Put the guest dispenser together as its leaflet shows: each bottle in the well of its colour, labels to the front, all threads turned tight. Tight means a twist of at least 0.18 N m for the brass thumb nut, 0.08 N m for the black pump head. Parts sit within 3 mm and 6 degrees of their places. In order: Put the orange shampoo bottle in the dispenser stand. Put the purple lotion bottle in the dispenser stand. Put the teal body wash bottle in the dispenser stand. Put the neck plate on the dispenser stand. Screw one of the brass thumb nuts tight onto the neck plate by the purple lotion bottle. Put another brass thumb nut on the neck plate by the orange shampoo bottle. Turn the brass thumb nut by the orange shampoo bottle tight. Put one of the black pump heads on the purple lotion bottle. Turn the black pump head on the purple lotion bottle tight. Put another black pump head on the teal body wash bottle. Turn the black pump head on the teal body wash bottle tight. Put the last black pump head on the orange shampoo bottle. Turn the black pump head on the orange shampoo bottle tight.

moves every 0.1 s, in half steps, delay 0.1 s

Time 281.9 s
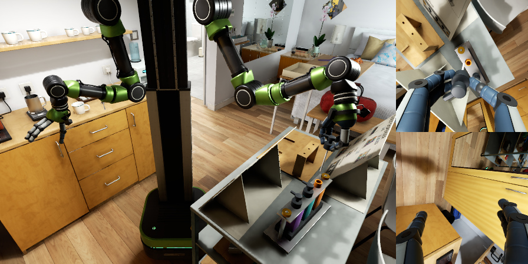C532 R336638457456577454472439426126t500425646i512574647m488574647e414611527 L605613407499600506508506400021t500519644i512480646m488481646e550595476

hold
hold
hold
hold
hold
hold
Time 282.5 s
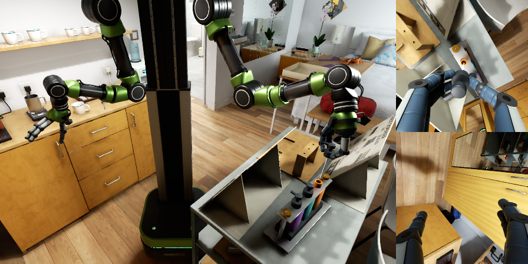C532 R336638457456577454472439426126t500425646i512574647m488574647e414611527 L605616404499600506508506400021t500519644i512480646m488481646e549595475

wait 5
L498498504
hold
hold
L496502503500506500500
L497512501501512498500
L497532501503514499500
L497554501
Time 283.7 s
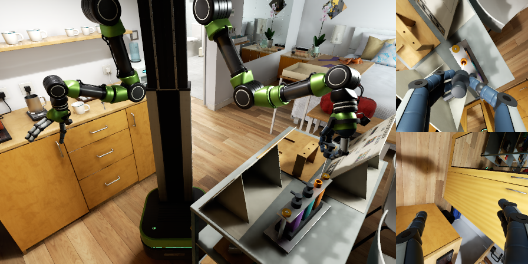C532 R336638457456577454472439426126t500425646i512574647m488574647e414611527 L605617404500600506505506400021t500519644i512480646m488481646e549595475

L496574503500506500500
L496586503
L496584503
L498576504
L498552504
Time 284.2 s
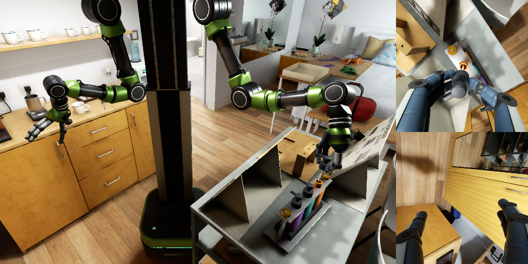C532 R336638457456577454472439426126t500425646i512574647m488574647e414611527 L604632404500600507501507400021t500519644i512480646m488481646e546598478

hold
hold
hold
hold
hold
